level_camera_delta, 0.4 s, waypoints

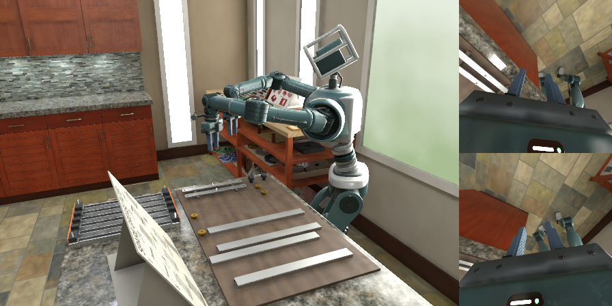R 0 478 1702, 0 100 0, 52 0 85, 39. L -90 478 1467, 0 100 0, 52 0 86, 39. Base. Camera 1524, -1 33 94, 100 3 0

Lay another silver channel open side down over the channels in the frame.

R501499499500500500500 L501499499500500500500 B405544623
